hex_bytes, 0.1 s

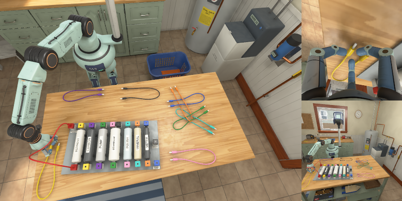R -563 920 123, -1 99 -16, 100 0 -7, 27, tips 0 -21 132, 18 10 133, -19 11 132. Base. Camera 937, 4 90 44, 100 -4 0

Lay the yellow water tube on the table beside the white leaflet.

7F47FC803800800800CFE800800800800800800800800800800800800
